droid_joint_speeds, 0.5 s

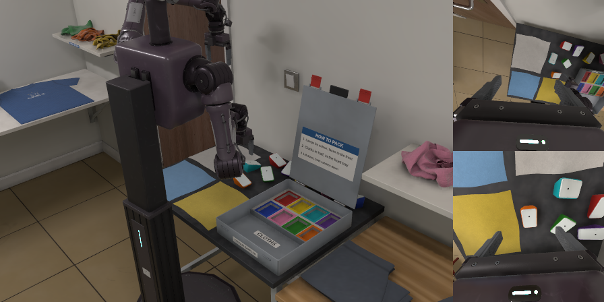R joints -7 15 -41 115 33 -101 -71, 330 -83 142, 0 0 -100, 99 -16 0, 110. L joints 139 28 -127 100 -73 40 154, 486 159 480, 0 0 -100, 0 -100 0, 110. Torso joints 901. Base. Camera -971 -1297 1137, 62 62 -48, 68 -73 -6

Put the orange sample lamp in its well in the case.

[0.00, 0.00, 0.00, 0.00, 0.00, 0.00, 0.00, 0.00, 0.00, 0.00, 0.00, 0.00, 0.00, 0.00, 0.00, 0.00, 0.000, 0.000, 0.000, 0.000]
